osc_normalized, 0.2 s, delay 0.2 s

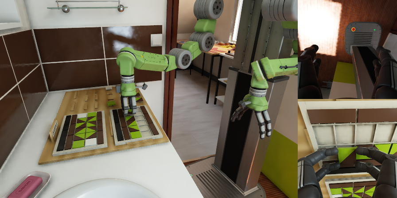R 575 -100 35, 5 4 -100, 17 98 5, 34, tips 18 -25 130, 18 24 130, -18 25 130, -18 -25 130. L 126 199 6, 0 0 -100, 0 -100 0, 126, tips 18 74 147, 18 -74 147, -18 -74 147, -18 74 147. Base. Camera 804 660 456, -37 -83 -41, -91 41 -2

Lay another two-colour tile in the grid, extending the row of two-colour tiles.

[-0.001, -0.005, 0.001, 0.000, 0.000, 0.000, 0.69, 0.000, 0.000, 0.000, 0.000, 0.000, 0.000, 0.000, 0.000, 0.000, 0.000, 0.000, 0.000, 0.000, 0.000, 0.000, 0.000, 0.000, 0.000, -1.00, 0.000, 0.000, 0.000, 0.000, 0.000, 0.000, 0.000, 0.000, 0.000, 0.000, 0.000, 0.000, 0.000, 0.000, 0.000]
